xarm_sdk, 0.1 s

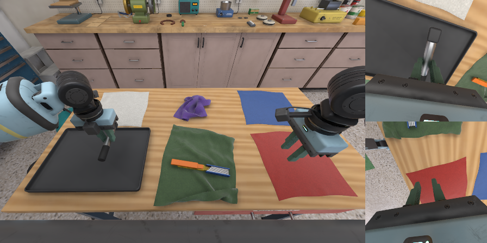R 367 -307 1003, 0 -1 -100, 100 -1 0, 29. L 455 265 946, -1 0 -100, 5 -100 0, 20. Base. Head 0 49. Camera 166 0 1362, 66 0 -75, 0 -100 0
right.set_servo_cartesian([366.9, -307.0, 1002.7, -179.9, 0.5, 89.2])
right.set_gripper_position(222)
left.set_servo_cartesian([454.6, 265.4, 945.7, -179.8, 0.5, 3.0])
left.set_gripper_position(154)
base.move(0.0, 0.0, 0.0)
head.move(-0.1, 48.7)

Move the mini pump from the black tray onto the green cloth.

right.set_servo_cartesian([366.8, -306.9, 1002.8, -180.0, 0.5, 89.2])
left.set_servo_cartesian([451.6, 241.3, 947.7, -179.8, 0.5, -6.0])
left.set_gripper_position(2)
base.move(0.0, 0.1, 0.0)
